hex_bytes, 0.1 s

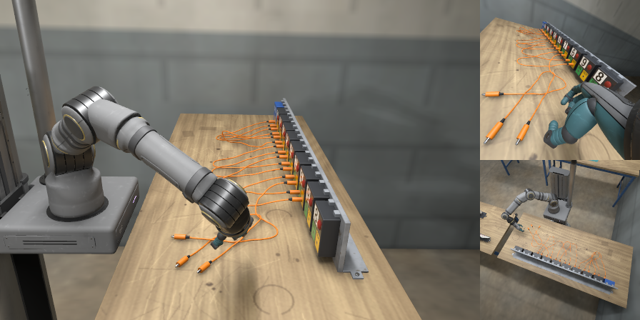R -13 476 670, -32 91 27, 69 3 72, 22, tips 14 15 91, 14 64 92, 5 36 62. Base. Camera 1422, 1 40 92, 100 -3 0

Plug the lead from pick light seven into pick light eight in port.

7FE80280D812815806B89800800800800800800800800800800800800
